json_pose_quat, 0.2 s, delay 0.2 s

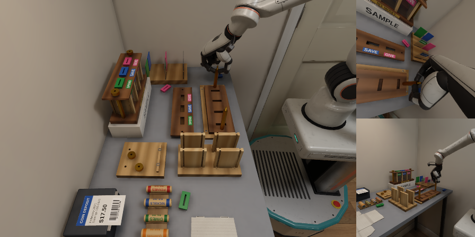R 520 -121 103, -25 -9 -96, 86 -48 -18, 1, tips 25 50 154, 26 81 156, 9 64 89, -15 61 79, -31 59 72. Base. Camera 610 645 620, 9 -67 -73, -100 -9 -3
{"arm": {"position": [0.520, -0.121, 0.103], "rotation": [0.027, -0.850, -0.509, 0.133], "gripper": 0.001, "thumb": [0.025, 0.050, 0.154], "index": [0.026, 0.081, 0.156], "middle": [0.009, 0.064, 0.089], "ring": [-0.015, 0.061, 0.079], "little": [-0.031, 0.059, 0.072]}, "base": [0.000, 0.000, 0.000]}

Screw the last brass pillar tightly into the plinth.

{"arm": {"position": [0.518, -0.117, 0.103], "rotation": [0.078, -0.978, -0.152, 0.119], "gripper": 0.000, "thumb": [0.026, 0.060, 0.149], "index": [0.028, 0.069, 0.150], "middle": [0.009, 0.063, 0.090], "little": [-0.030, 0.059, 0.072]}}
